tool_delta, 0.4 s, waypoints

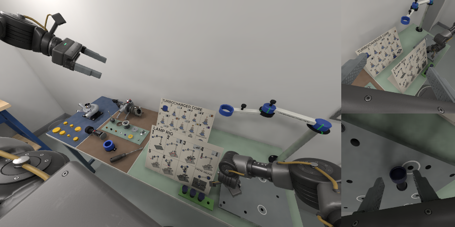R 337 762 244, 39 91 11, -26 0 96, 54. L -262 178 464, 80 55 22, 20 9 -98, 110. Base. Camera 823, 0 67 75, 100 0 0

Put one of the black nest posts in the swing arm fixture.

R500501527499500500500 L500500500 B500500500
